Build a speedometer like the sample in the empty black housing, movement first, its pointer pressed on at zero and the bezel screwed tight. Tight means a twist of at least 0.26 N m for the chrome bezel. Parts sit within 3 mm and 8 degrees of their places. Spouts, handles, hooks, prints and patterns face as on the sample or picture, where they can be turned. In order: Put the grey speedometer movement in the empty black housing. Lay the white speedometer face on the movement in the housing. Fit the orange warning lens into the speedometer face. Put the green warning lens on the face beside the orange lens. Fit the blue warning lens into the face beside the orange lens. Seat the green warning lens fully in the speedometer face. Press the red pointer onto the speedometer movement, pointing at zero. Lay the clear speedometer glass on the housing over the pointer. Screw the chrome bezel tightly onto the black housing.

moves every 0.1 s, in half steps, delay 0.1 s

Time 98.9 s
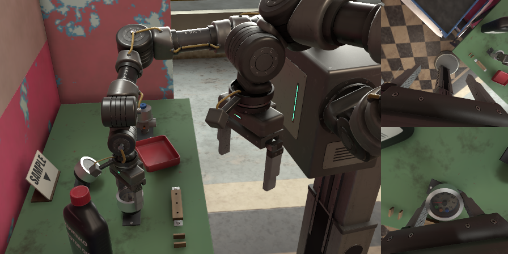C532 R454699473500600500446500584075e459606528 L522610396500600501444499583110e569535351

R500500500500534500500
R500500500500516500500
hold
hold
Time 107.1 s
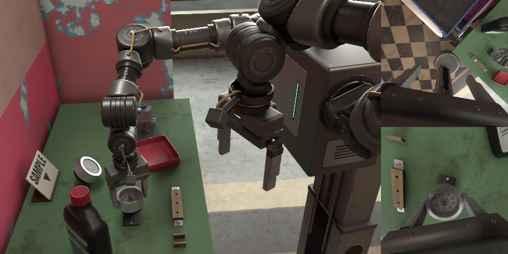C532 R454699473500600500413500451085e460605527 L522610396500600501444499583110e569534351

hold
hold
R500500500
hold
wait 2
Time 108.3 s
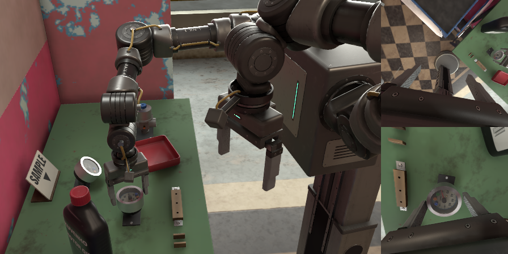C532 R454695473500600500412500453093e459603528 L522610396500600501444500583110e569534351

R502428499e503436503
R500432500e505440502
R500454500e505452502
R498470501e506460500
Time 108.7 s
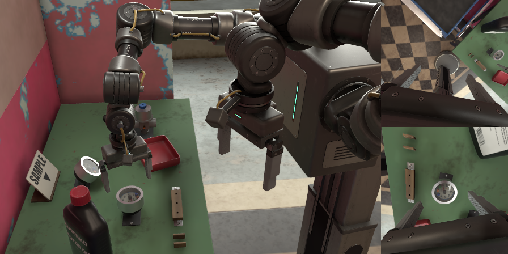C532 R455681473500600500411500453110e460588528 L523610396500600501444500583110e569535351

R500486500
hold
hold
hold
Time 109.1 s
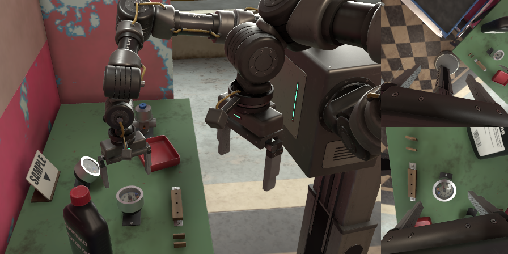C532 R454679473500600501412500453110e461585528 L522610396500600501444500583110e569535351

hold
hold
hold
hold
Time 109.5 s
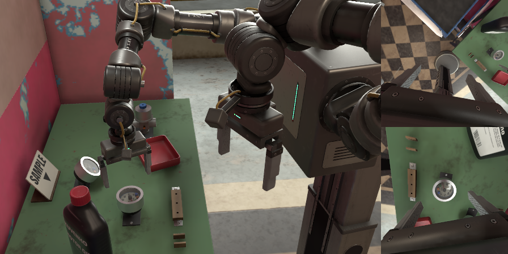C532 R454679473500600501412500453110e461585528 L522610396500600501444500583110e569535351

hold
hold
hold
hold
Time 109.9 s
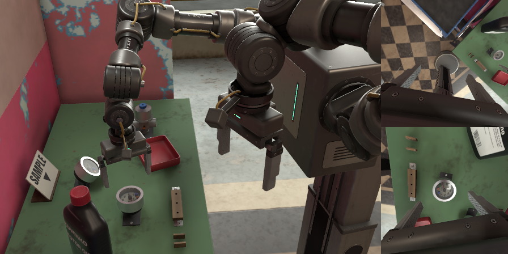C532 R454679473500600501412500453110e461585528 L522610396500600501444500583110e569535351

done
